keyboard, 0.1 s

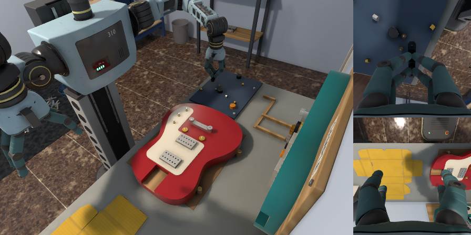R -305 362 299, 0 100 0, 60 0 80, 112, tips 19 -66 131, 19 66 131, -19 66 131, -19 -66 131. L 135 613 902, 0 100 -1, -93 0 36, 0, tips 18 7 131, 19 -8 131, -19 -8 131, -19 7 131. Base. Camera 684, -5 71 71, 100 7 0

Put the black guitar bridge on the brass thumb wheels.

L> a9 r5 s27 q6
